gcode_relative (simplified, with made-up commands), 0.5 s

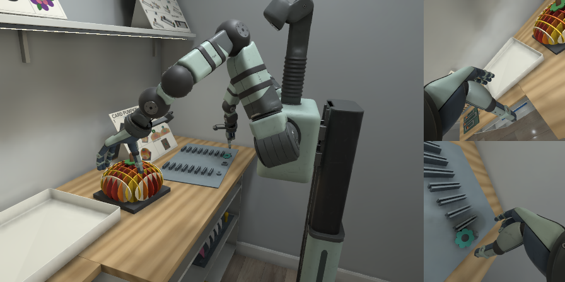R 349 -570 79, -11 -3 -99, 24 -97 0, 51, tips 13 -3 105, 13 85 105, 5 36 63, -8 34 55. L 439 350 298, 0 0 -100, -100 0 0, 81, tips 13 10 103, 18 -89 104, 3 -89 105, -11 -90 102. Base. Camera 49 965 607, 24 -92 -31, -96 -27 4

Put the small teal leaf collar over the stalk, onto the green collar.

T1 G91 G1 X-4.2 Y21.8 Z-10.1 A-2.0 B5.5 C29.9 S20.3
T1 M100 (thumb) 0.1 17.8 0.0
T1 M100 (index) 0.1 -18.2 0.1
T2 G91 G1 X-0.2 Y0.0 Z0.1
